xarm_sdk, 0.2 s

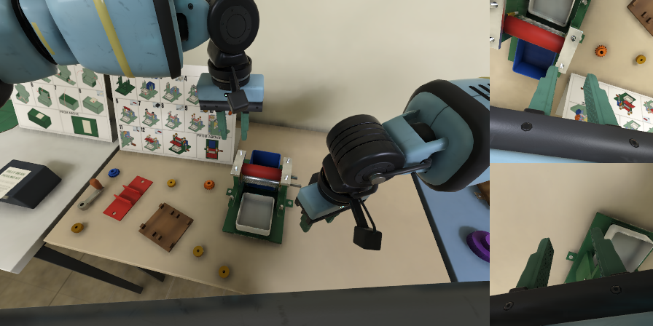R 338 -161 949, -1 0 -100, -31 95 0, 46. L 499 3 1052, 0 0 -100, 11 99 0, 32. Base. Head -3 50. Camera 172 -4 1347, 64 -3 -77, -5 -100 0
right.set_servo_cartesian([338.3, -160.6, 949.3, -180.0, -0.4, -162.2])
right.set_gripper_position(353)
left.set_servo_cartesian([498.5, 2.6, 1052.2, -179.8, 0.3, 173.7])
left.set_gripper_position(246)
base.move(0.0, 0.0, 0.0)
head.move(-2.8, 50.4)

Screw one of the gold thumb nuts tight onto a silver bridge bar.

right.set_servo_cartesian([324.4, -112.4, 932.6, -179.9, -0.4, -157.4])
left.set_servo_cartesian([505.6, 34.5, 1040.1, -179.8, 0.3, 188.8])
left.set_gripper_position(269)
base.move(0.2, 0.1, 0.0)
